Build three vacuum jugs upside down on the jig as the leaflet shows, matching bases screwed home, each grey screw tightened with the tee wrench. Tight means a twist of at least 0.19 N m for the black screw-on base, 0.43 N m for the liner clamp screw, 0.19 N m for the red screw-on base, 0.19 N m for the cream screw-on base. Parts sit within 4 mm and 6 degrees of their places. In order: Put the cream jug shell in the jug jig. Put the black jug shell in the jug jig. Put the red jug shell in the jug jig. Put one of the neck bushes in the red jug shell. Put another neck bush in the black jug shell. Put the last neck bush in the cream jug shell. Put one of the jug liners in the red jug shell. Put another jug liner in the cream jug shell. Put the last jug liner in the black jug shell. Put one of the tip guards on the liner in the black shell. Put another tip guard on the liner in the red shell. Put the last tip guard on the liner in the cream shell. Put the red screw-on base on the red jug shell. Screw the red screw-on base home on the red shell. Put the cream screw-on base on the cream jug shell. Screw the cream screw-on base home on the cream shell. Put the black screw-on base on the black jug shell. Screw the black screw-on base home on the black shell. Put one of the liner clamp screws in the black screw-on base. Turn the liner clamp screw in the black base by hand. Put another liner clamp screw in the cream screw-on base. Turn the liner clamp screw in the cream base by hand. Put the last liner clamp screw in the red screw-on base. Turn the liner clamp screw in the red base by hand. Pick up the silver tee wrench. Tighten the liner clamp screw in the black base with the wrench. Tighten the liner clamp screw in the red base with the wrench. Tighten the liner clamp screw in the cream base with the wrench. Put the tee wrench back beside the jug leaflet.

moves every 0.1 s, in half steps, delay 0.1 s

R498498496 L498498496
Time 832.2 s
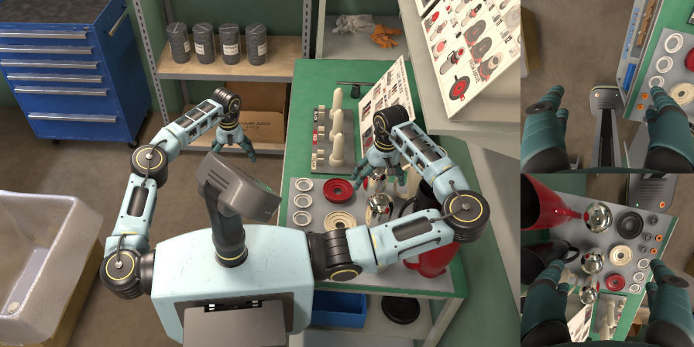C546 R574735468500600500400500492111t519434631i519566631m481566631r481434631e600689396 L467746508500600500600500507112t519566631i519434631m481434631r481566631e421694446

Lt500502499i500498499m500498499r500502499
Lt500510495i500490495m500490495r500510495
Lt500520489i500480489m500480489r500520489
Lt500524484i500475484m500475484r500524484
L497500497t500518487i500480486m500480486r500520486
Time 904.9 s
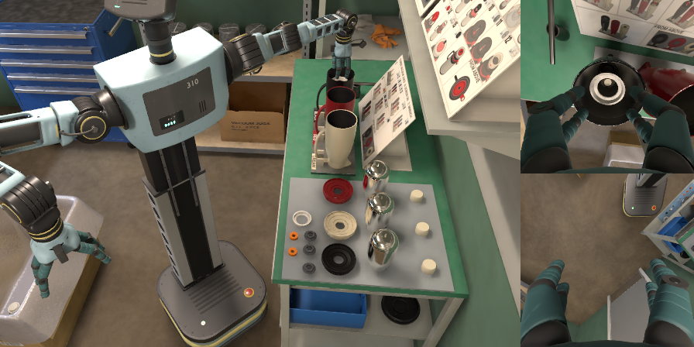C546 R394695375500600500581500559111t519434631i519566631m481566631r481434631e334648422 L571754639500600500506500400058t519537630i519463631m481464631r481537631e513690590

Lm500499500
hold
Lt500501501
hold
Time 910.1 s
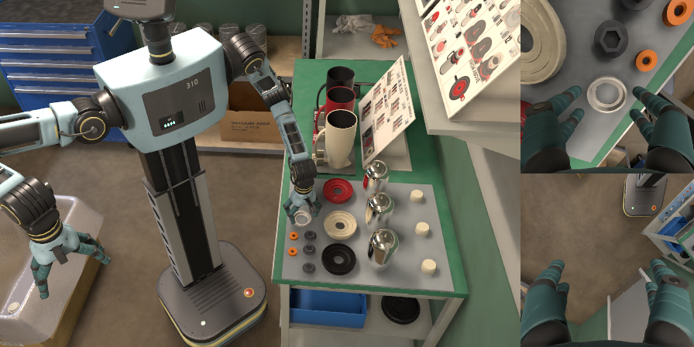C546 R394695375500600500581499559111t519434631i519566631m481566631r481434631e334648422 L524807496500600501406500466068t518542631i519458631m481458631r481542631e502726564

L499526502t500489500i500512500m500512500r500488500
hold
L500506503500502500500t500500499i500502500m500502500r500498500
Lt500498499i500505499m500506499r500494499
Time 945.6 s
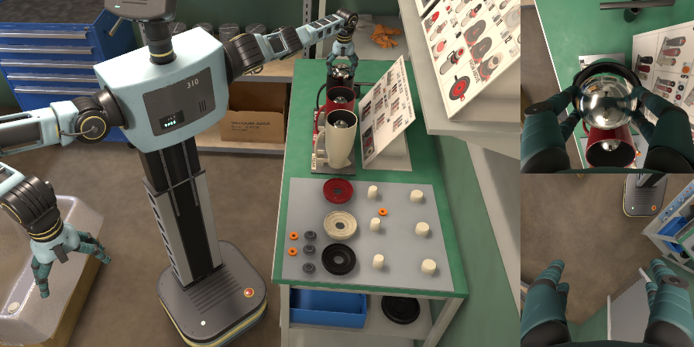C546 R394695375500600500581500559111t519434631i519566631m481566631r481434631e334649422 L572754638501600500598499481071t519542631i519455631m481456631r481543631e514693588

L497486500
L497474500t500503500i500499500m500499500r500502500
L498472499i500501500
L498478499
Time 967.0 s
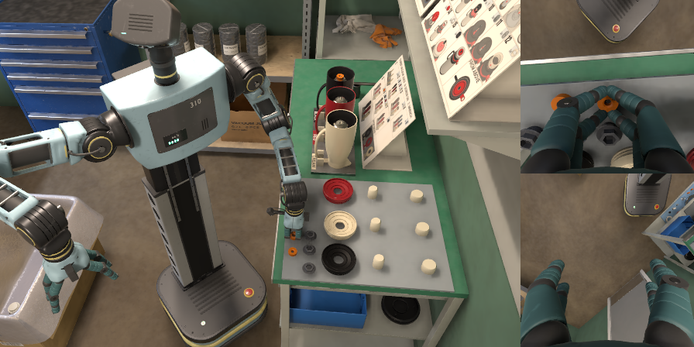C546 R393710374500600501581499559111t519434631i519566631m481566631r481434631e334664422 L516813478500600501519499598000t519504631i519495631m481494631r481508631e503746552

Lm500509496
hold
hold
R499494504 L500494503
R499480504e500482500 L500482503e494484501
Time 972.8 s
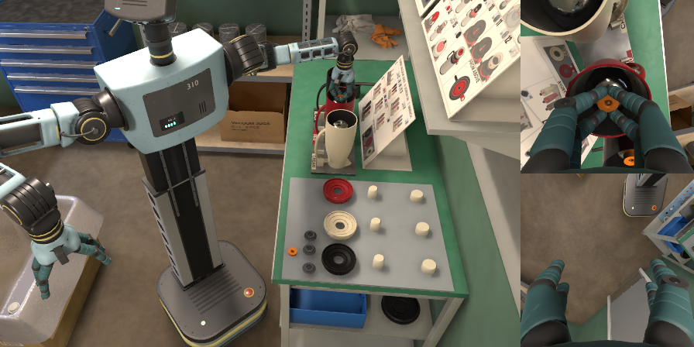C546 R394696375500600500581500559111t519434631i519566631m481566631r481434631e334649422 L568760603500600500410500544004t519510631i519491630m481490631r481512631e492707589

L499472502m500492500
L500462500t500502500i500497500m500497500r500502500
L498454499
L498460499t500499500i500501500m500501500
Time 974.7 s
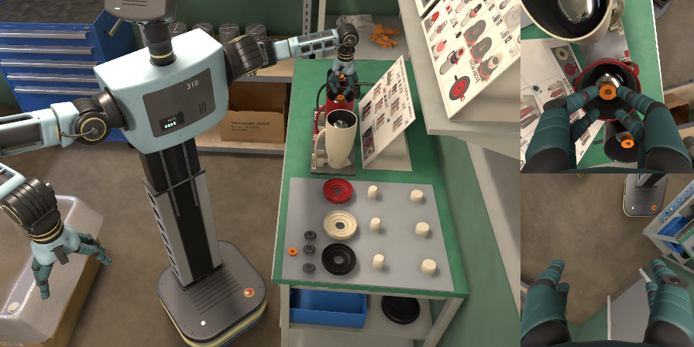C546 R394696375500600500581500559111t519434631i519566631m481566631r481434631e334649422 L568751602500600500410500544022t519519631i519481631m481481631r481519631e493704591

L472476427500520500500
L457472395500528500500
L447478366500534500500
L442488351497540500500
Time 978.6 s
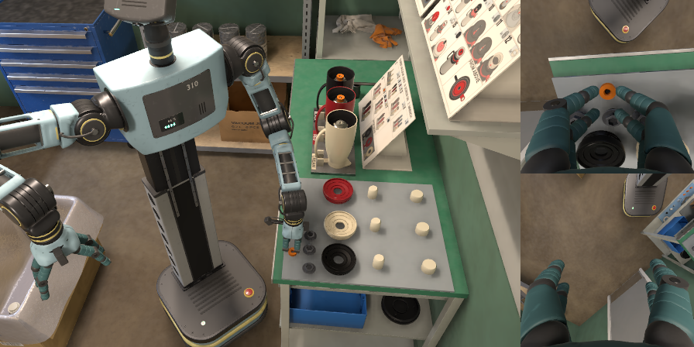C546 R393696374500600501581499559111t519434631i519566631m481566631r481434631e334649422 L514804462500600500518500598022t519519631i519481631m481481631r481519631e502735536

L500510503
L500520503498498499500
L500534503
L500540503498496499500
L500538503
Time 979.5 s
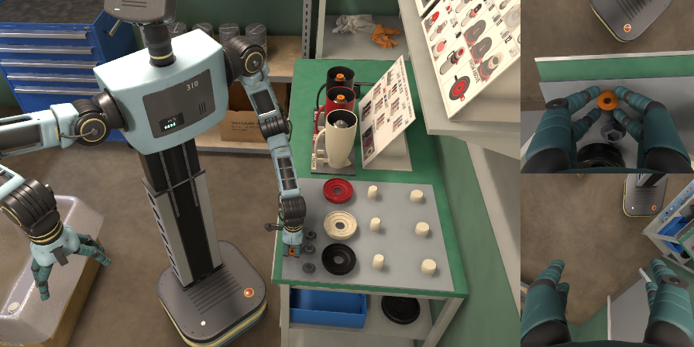C546 R393696374500600501581499559111t519434631i519566631m481566631r481434631e334649422 L514812462500600500516500599015t519515631i519484631m481484631r481516631e501735534

Lt500495500i500505500m500505500r500496500
Lt500494500i500505500m500505500r500496500
Lt500494500i500505500m500505500r500496500
Li500505500m500505500r500496500
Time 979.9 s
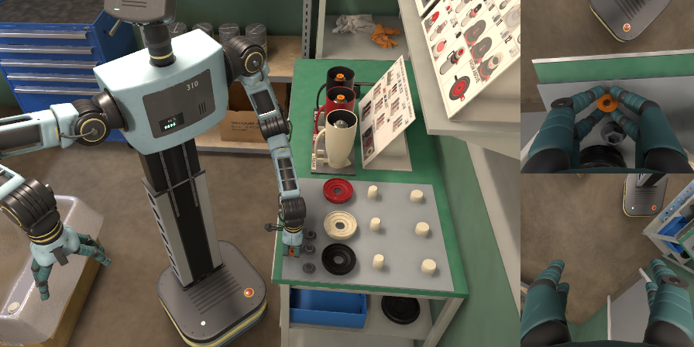C546 R393696374500600501581499559111t519434631i519566631m481566631r481434631e334649422 L514813462500600500518500598004t519509632i519489631m481489631r481512631e501735534

Li500505500m500506500r500495500
Lr500495500
Lr500494500
Lt500495498i500505498m500506497r500496498
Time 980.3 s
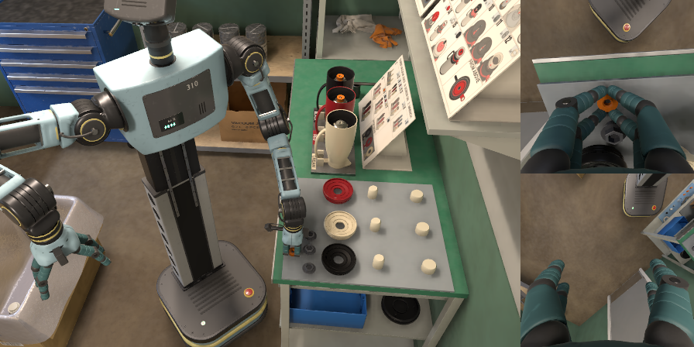C546 R393696374500600501581499559111t519434631i519566631m481566631r481434631e334649422 L514812462500600500518500598000t519507632i519492632m481491632r481510632e501735534

Lt500492497i500510496m500510495r500492496
Lr500492496
Lt499492496i500511495m500510495r500492496
Lt499496498i500508496m500508497r500493497
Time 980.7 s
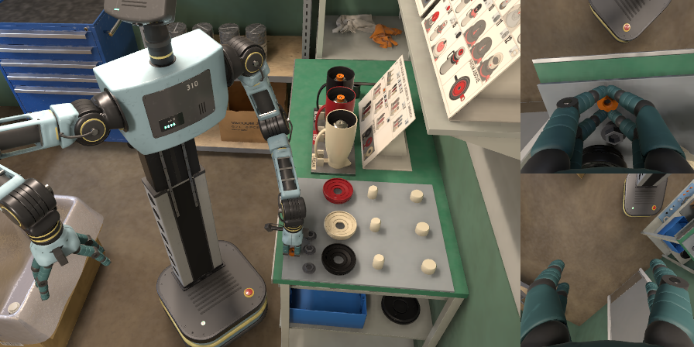C546 R393696374500600501581499559111t519434631i519566631m481566631r481434631e334649422 L514813462500600500518500598000t520504631i519494632m481494631r481508631e501735534

hold
Lt499495498i500509496m500509496r500491496
hold
hold
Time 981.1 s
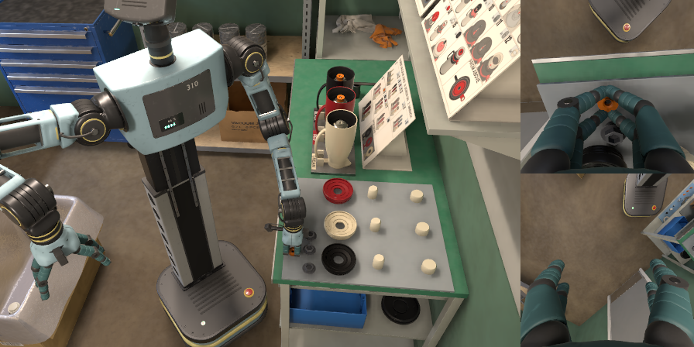C546 R393696374500600501581499559111t519434631i519566631m481566631r481434631e334649422 L514813462500600500518500598000t520503631i519495631m481494631r481508631e501735534

L502480504
L505460509t499496498i500508496r500492497
L515434536500494500500
L529414565500488500500
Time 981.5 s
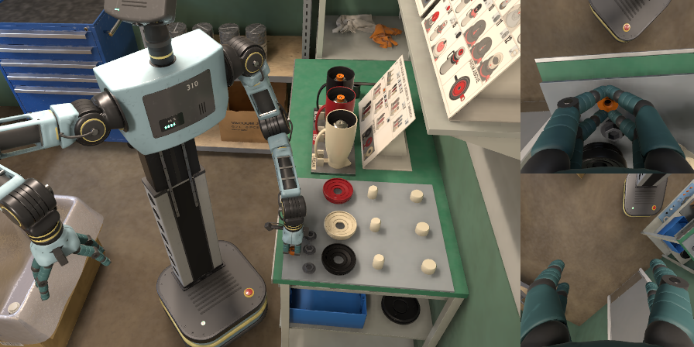C546 R393696374500600501581499559111t519434631i519566631m481566631r481434631e334649422 L514810462500600500518500598000t520503631i519495631m481494631r481508631e502735535

L545404597500480500500
L554404617500476500500
L559406629502474501500
L561410633502472501500
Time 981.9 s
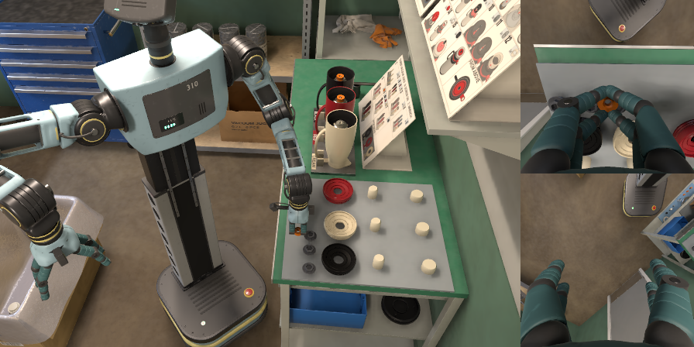C546 R393696374500600501581499559111t519434631i519566631m481566631r481434631e334649422 L520796474501600499509501600000t520503631i519495631m481494631r481508631e505732550

L561410633502472501500
L562410632502472501500e493438606
L562410632503472500500
L561410633503472500500
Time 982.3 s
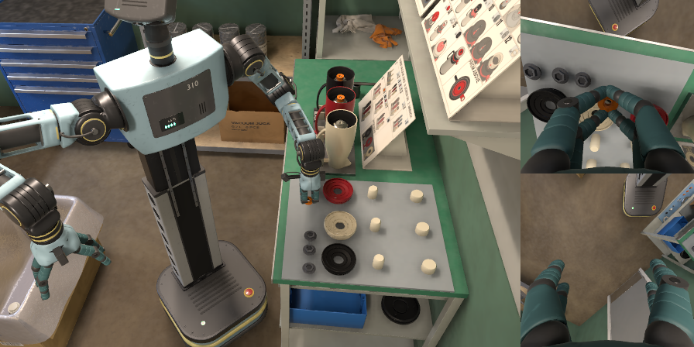C546 R394696375500600501581499559111t519434631i519566631m481566631r481434631e334649422 L530781495500600499494501600000t520503631i519495631m481494631r481508631e506723569

L563412635503472500500
L563410635503472500500
L563410635503472500500
L561410636503472500500
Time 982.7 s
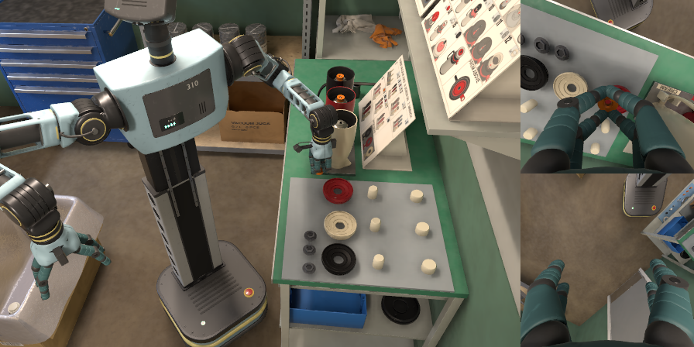C546 R394696375500600501581499559111t519434631i519566631m481566631r481434631e334649422 L540767516500600499478501598000t520503631i519495631m481494631r481508631e500714582

L561414636503472500500
L562418639503470500500
L563434643503470500500
L565454644503470500500
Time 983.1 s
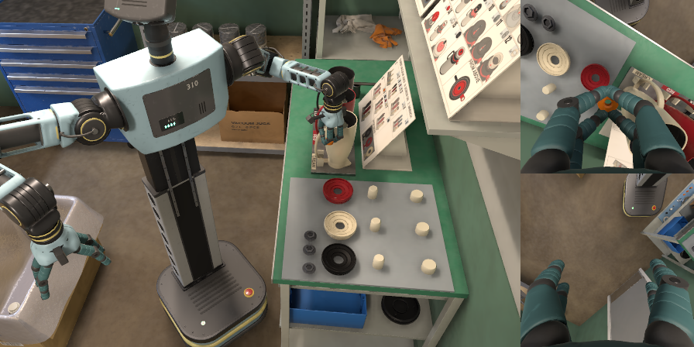C546 R393696375500600501581499559111t519434631i519566631m481566631r481434631e334649422 L550753537500600499463501593000t520503631i519495631m481494631r481508631e493709587

L561484636503472500500
L554508620503474500500
L540520593503480500500
L527520564501486498500
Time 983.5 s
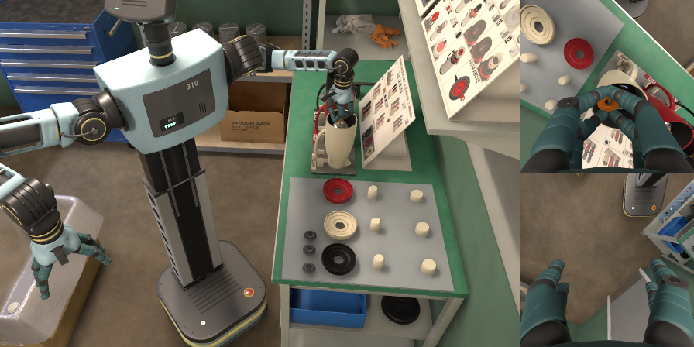C546 R394696375500600501581499559111t519434631i519566631m481566631r481434631e334649422 L560748559499600499449501586000t520503631i519495631m481494631r481508631e491708589

L515514536
L506506518501496498500
hold
hold
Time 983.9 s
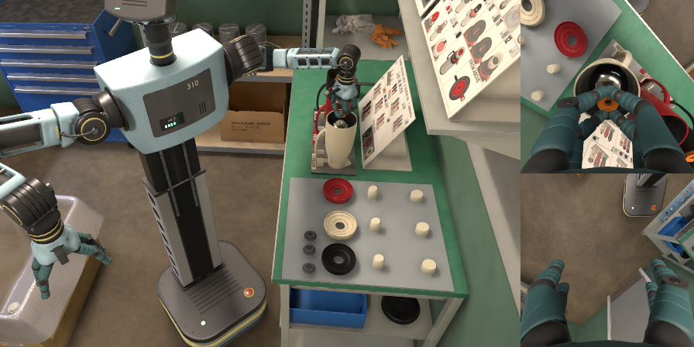C546 R394696375500600500581500559111t519434631i519566631m481566631r481434631e334649422 L563751567500600499444500583000t520503631i519495631m481494631r481508631e491707589

hold
L499500502501500498500
hold
hold
hold
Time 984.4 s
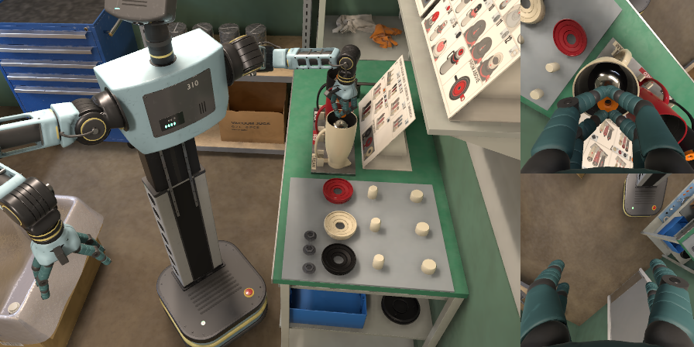C546 R394696375500600500581500559111t519434631i519566631m481566631r481434631e334649422 L563751567500600500444500583000t520503631i519495631m481494631r481508631e491707589

hold
hold
L498500499
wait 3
L500510500
L500520500
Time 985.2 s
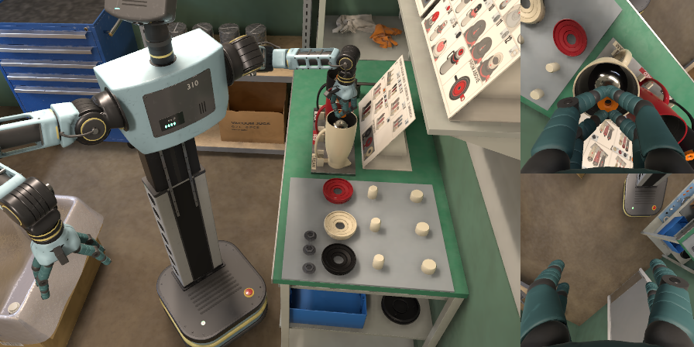C546 R394696375500600500581500559111t519434631i519566631m481566631r481434631e334649422 L563751567500600500444500583000t520503631i519495631m481494631r481508631e491707589

L500532500
L500540500
L500540500
L497536500
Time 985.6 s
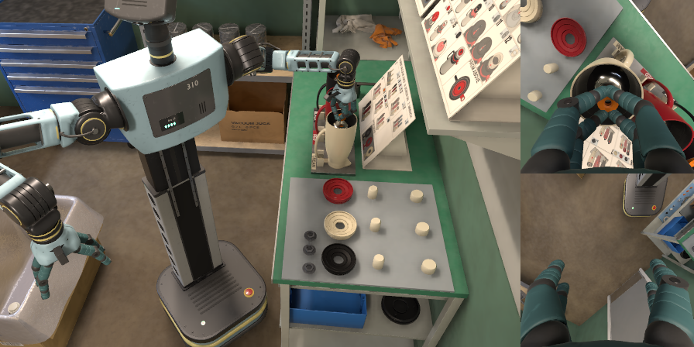C546 R394696375500600500581500559111t519434631i519566631m481566631r481434631e334649422 L564755566500600500444500583000t520503631i519495631m481494631r481508631e491708589

Lt499500499i500503498m500504498r500496498
L499510502500502500500t499509500i500494499m500494499r500504499
L500498500t499514500i500487500m500488500r500510500
L500490500t499514500i500486500m500487500r500510500
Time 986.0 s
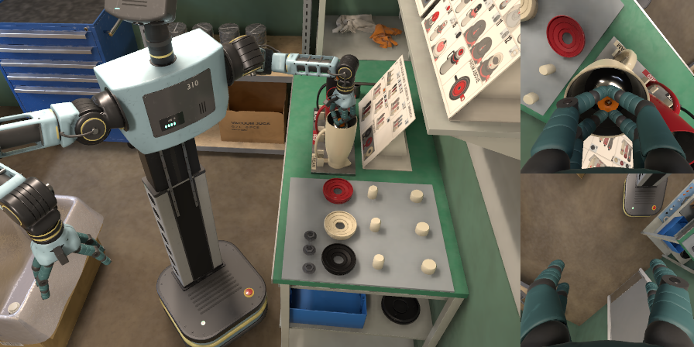C546 R394696375500600500581500559111t519434631i519566631m481566631r481434631e334649422 L563760566500600500444500583000t520506630i519494631m481494631r481509631e490709588

L500478500t499511500i500488500m500489500r500510500
L499466502t500504500i500495500m500495500r500504500
L499458502t500500501i500499500m500499500r500501500
L499456502t500498500
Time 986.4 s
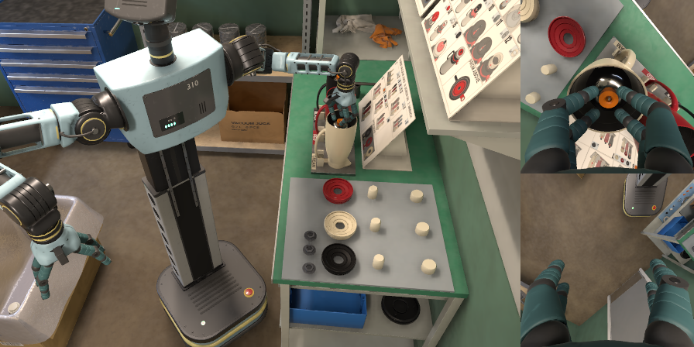C546 R394696375500600500581500559111t519434631i519566631m481566631r481434631e334649422 L563757566500600500445500583024t518520631i519480631m481481631r481520631e490708589

L499468502r500499500
hold
hold
hold
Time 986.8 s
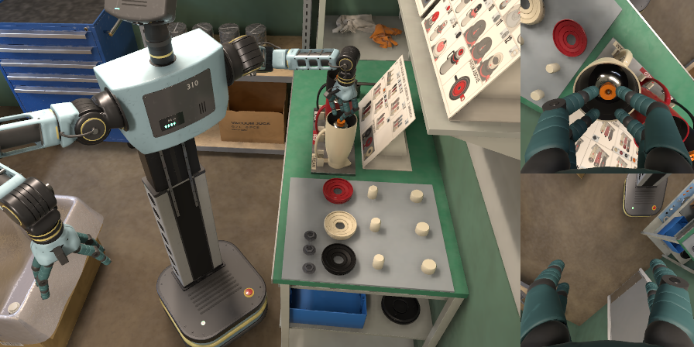C546 R394696375500600500581500559111t519434631i519566631m481566631r481434631e334649422 L563751566500600500445500583021t519518631i519481631m481481631r481519631e491707589

L500498500
hold
L498496496500506500500t500513500i500488500m500487500r500513500
L499492486500520500500t500525500i500476500m500476500r500524500
L495484468500542500500t500534500i500466500m500466500r500534500
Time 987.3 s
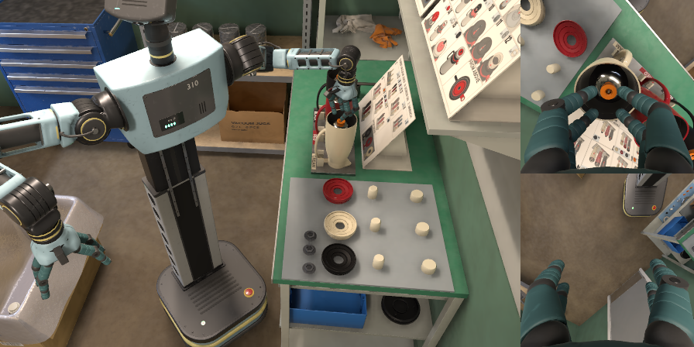C546 R394696375500600500581500559111t519434631i519566631m481566631r481434631e334649422 L563751566500600500446500584033t518525631i519476631m481476631r481524631e491707589

R499500502 L493478445500572500500t500534500i500465500m500465500r500535500
L493476427500594500500t500526498i500471498m500470498r500530498
L492480416499610502500t500517497i500480497m500480497r500520497
L490488411499616502500t500508498e543466507
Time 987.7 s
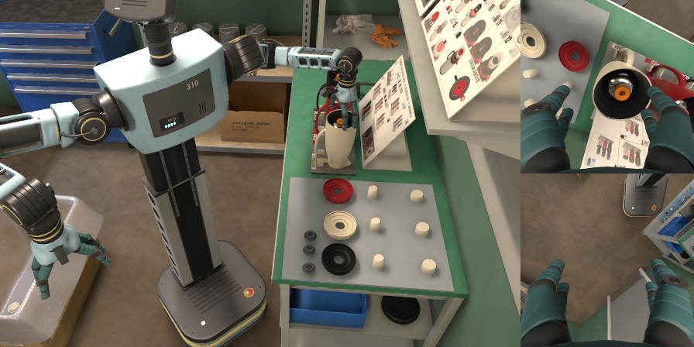C546 R394696375500600500581500559111t519434631i519566631m481566631r481434631e334649422 L563748557501600501483500598110t518564631i519438631m481437631r481562631e494705590

L489496410499618502500e547466505
L489506413499618502500e548474498
L491516420497616500500e541494488
L492546428497602500500e537502484
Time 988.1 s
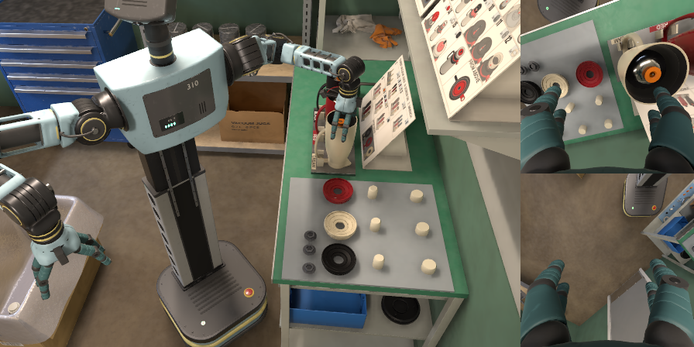C546 R394696375500600500581500559111t519434631i519566631m481566631r481434631e334649422 L561747543500600501547499588112t518570629i519431629m481431629r481569629e502700591

L493586440498578499500
L494622451498558499500
L495644462498544499500
L494654469498538499500
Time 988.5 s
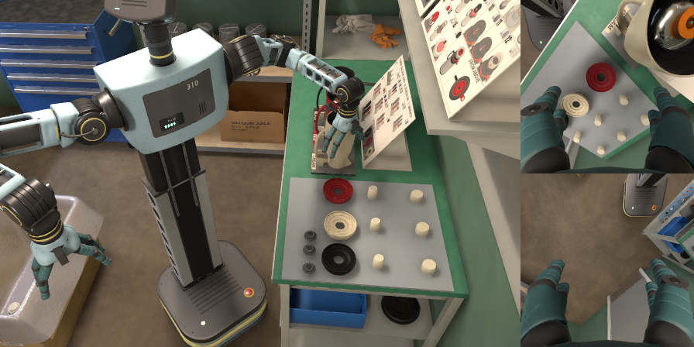C546 R394696375500600500581500559111t519434631i519566631m481566631r481434631e334649422 L560761532500600501580500559112t518570629i519431629m481431629r481569629e508700588

L495656475498534499500
L495648478498532499500e533524463
L495632481498530499500e530528460
L497606485498524499500e521528465
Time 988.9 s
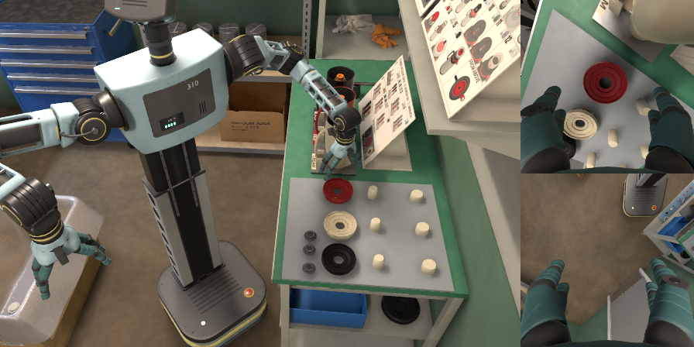C546 R394696375500600500581500559111t519434631i519566631m481566631r481434631e334649422 L560786528499600501591501542112t518570629i519430629m481431629r481569629e514703583

L498576490497516497500e510526472
L498548493497510497500
hold
hold
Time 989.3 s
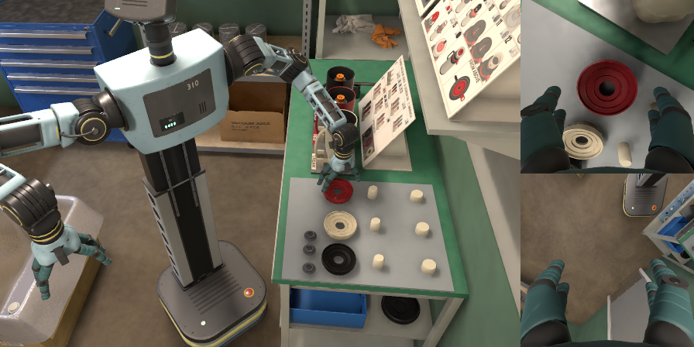C546 R394696375500600500581500559111t519434631i519566631m481566631r481434631e334649422 L559798526500600500594500533112t518570629i519430629m481431629r481569629e516707578

L499504502
hold
hold
L499510502500498500500
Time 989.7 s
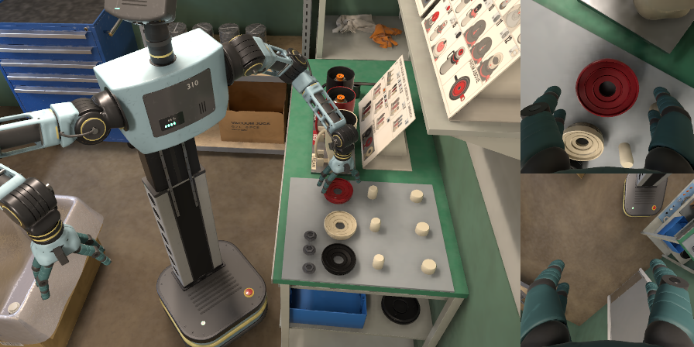C546 R394696375500600500581500559111t519434631i519566631m481566631r481434631e334649422 L559799525500600500595500532112t518570629i519430629m481431629r481569629e516708577

L497522503500496500500
L497536503
L500544503500496500500
L499542502
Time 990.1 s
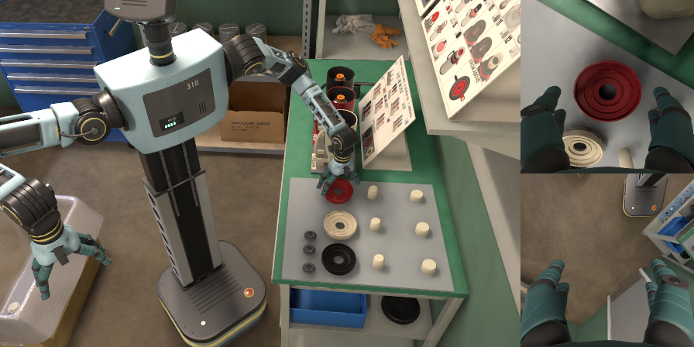C546 R394696375500600500581500559111t519434631i519566631m481566631r481434631e334649422 L559803526500600500594500534112t518570629i519430629m481431629r481569629e516709576

L499534502t500493502i500505502m500506502r500493502
L499520502t500487502i500511502m500512502r500487502
L499510502500502500500
L499504502500504500500t500495500m500506500r500494500
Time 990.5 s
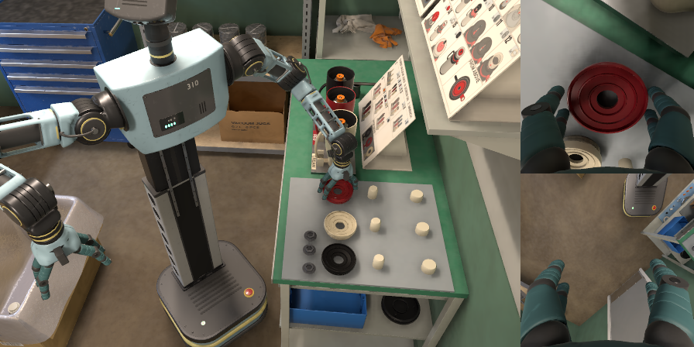C546 R394696375500600500581500559111t519434631i519566631m481566631r481434631e334649422 L559809526499600500594500535107t518560631i519437631m481438631r481561631e515713573

Lt500498500i500505500m500502500r500496500
Lt500495501i500507502m500507502r500493502
Lt500485502i500521503m500522503r500478503
Lt500476502i500535502m500536502r500465501
Lt500475502i500539501m500539501r500462500
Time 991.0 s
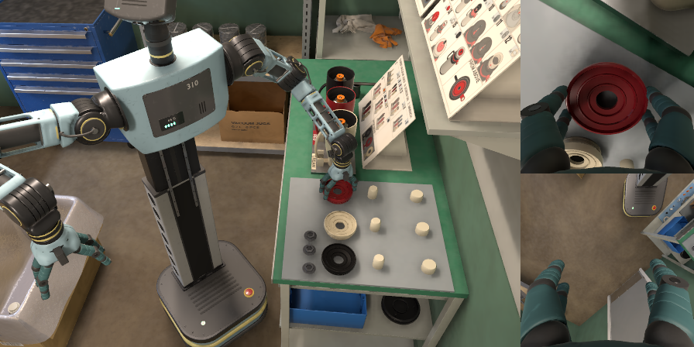C546 R394696375500600500581500559111t519434631i519566631m481566631r481434631e334649422 L559809526499600500594500533098t519556631i519442631m481442631r481557632e515713573

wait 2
L499482502
L500458503
L506418508498494499500
L509382515500488500500
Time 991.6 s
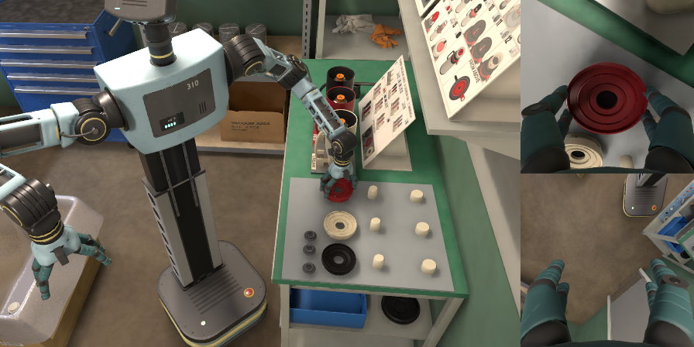C546 R394696375500600501581500559111t519434631i519566631m481566631r481434631e334649422 L559805526500600500594500534097t519556631i519442631m481443632r481556632e516712574

L513356519500482500500e501434552
L515340520500480500500
L518334522500478500500
L518332522502478501500e476478529
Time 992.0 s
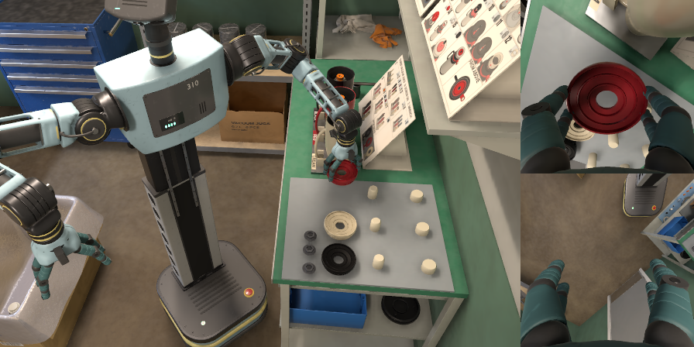C546 R394696375500600500581500559111t519434631i519566631m481566631r481434631e334649422 L562782529500600499590500543097t519556631i519442631m481443632r481556632e516702583

L519332524502476501500e473498517
L521336531502472501500
L530354548502456501500
L541380570502436501500
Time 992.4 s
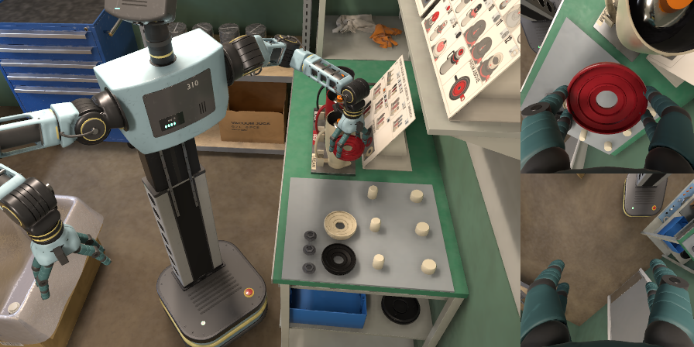C546 R394696375500600501581500559111t519434631i519566631m481566631r481434631e334649422 L565756532501600499584500555097t519556631i519442631m481443632r481556632e511699587

L549418592500412503500e496496505
L551452607500392503500e491500505
L547478619502380501500
L539490626502374501500
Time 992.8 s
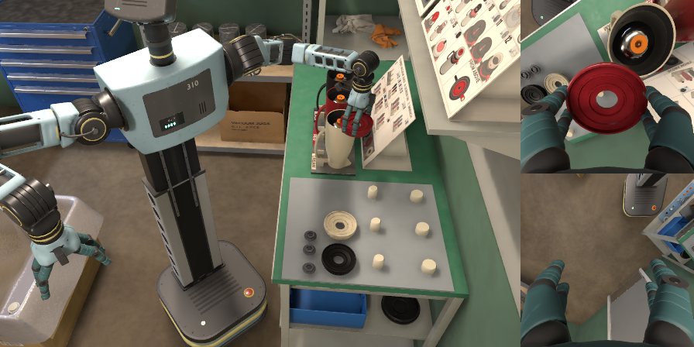C546 R394696375500600501581499559111t519434631i519566631m481566631r481434631e334649422 L573743546500600499548501587097t519556631i519442631m481443632r481556632e510699588

L527496631503372500500
L513498632502370501500
L497500635503370500500
L484500635503370500500
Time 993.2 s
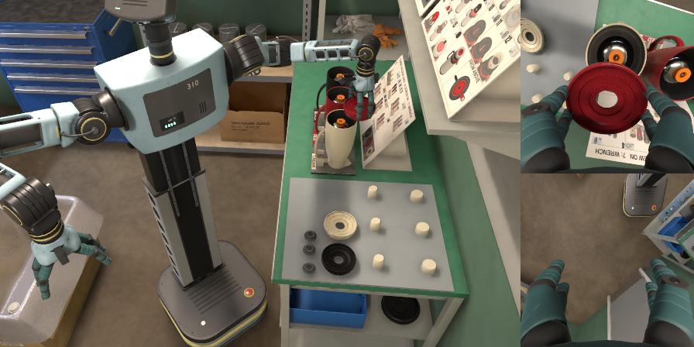C546 R394696375500600500581500559111t519434631i519566631m481566631r481434631e334649422 L578742567500600499480501598097t519556631i519442631m481443632r481556632e506702588

L472504635503372500500
L466510633502374501500
L458520626502382501500
L455530614502396501500
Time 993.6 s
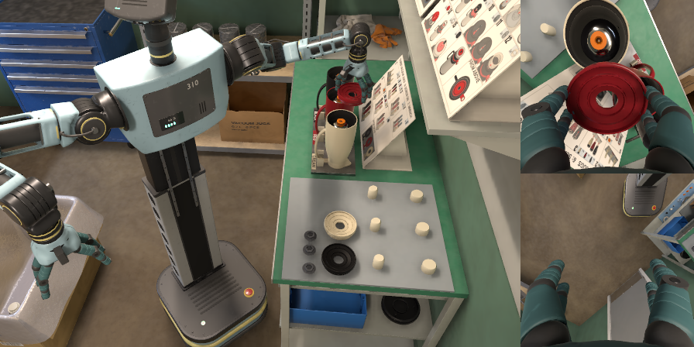C546 R394696375500600500581499559111t519434631i519566631m481566631r481434631e334649422 L574742588500600499421500562097t519556631i519442631m481443632r481556632e501705588

L460530589503420500500
L468526561503444500500
L479516535503468500500
hold
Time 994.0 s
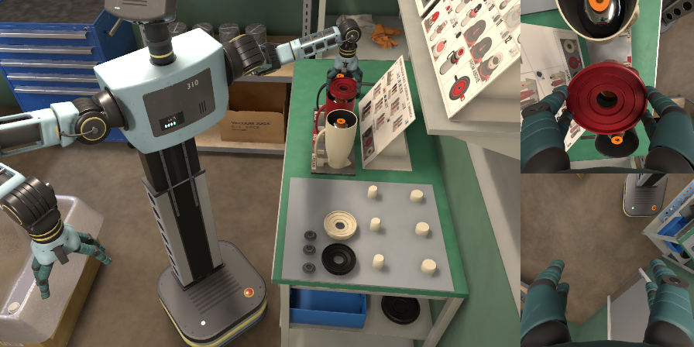C546 R394696375500600500581500559111t519434631i519566631m481566631r481434631e334649422 L568747602500600500403500523097t519556631i519442631m481443632r481556632e495708588

hold
hold
hold
L500508500
L498516499
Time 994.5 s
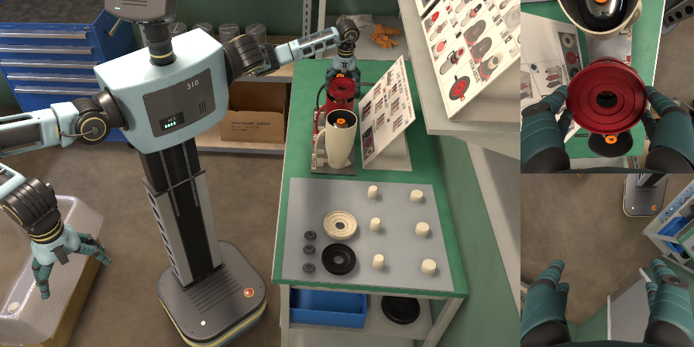C546 R394696375500600500581500559111t519434631i519566631m481566631r481434631e334649422 L567747603500600500402500519097t519556631i519442631m481443632r481556632e494709587

L498526499
L498530499
L497528500
L497522500
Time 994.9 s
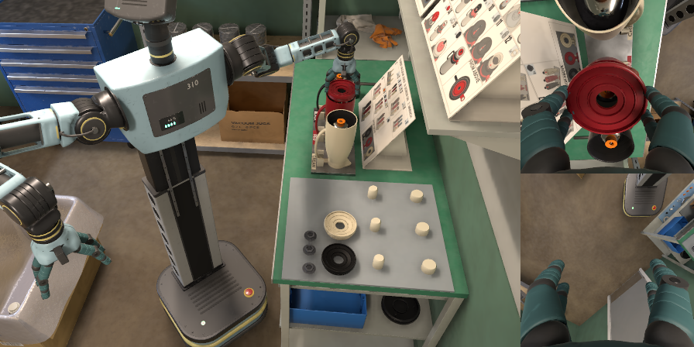C546 R394696375500600500581500559111t519434631i519566631m481566631r481434631e334649422 L567751603500600500402500519097t519556631i519442631m481443632r481556632e494709587

L499514502498504499500
L500508500498514499500
L500504500500552500500
L500504500500594500500
